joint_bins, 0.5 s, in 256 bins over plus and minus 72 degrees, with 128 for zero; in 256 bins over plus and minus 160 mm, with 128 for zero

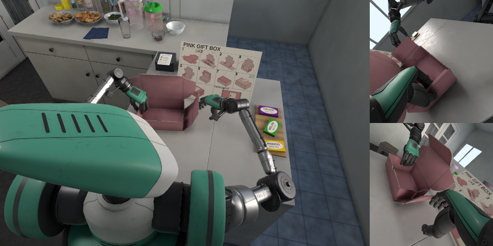R joints 48 54 -29 99 80 -57 -21, 593 -221 902, 20 18 -96, 70 67 27, 55, tips 15 11 124, 21 82 125, 4 81 125, -13 82 121, -28 84 109. L joints 78 18 -48 48 87 -93 -80, 615 109 853, 1 1 -100, 21 98 1, 4, tips 15 -35 125, 21 -55 126, 4 -52 125, -12 -48 120, -27 -55 109. Torso joints 196. Base. Camera -133 -155 1672, 64 3 -76, 7 -100 2

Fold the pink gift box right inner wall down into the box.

139 110 123 116 140 118 103 148 128 128 128 128 128 128 128 128 128 128 128 128 128 128 128 128 128 128 128 128 128 128 0 128 128 128 128 128 128 128 128 128 128 128 128 128 128 128 128 128 128 128
